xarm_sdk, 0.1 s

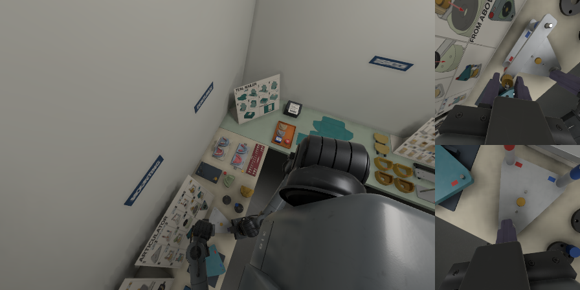R 109 -66 42, 33 24 -91, 59 -81 0, 0. L 231 -9 112, -1 1 -100, -92 -40 0, 31. Base. Camera 188 -59 1019, 21 -43 -88, -90 -43 0
right.set_servo_cartesian([108.5, -65.7, 42.3, 179.9, -23.9, 36.4])
right.set_gripper_position(0)
left.set_servo_cartesian([230.8, -9.5, 112.4, 179.8, 0.4, -66.4])
left.set_gripper_position(279)
base.move(0.0, 0.0, 0.0)

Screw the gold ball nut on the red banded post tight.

right.set_servo_cartesian([108.0, -65.1, 39.4, 180.0, -23.9, 36.5])
left.set_servo_cartesian([230.5, -9.1, 112.5, 180.0, 0.4, -40.2])
base.move(-0.2, -0.2, 0.0)
